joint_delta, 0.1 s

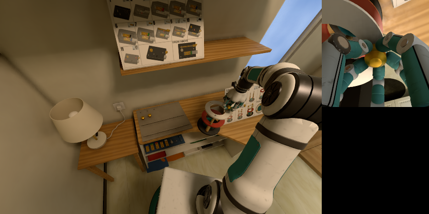R joints 14 25 93 0 62 127, 603 -139 236, 0 0 -100, -78 -62 0, 23, tips 0 -20 146, 18 -10 146, 15 12 146, -6 18 146, -19 -2 145. Torso joints 674. Camera 19 202 817, 64 13 -75, 20 -98 0

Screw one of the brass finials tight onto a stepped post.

R500500498501502502486t500505498i493504497m494495497r503493497l507500497
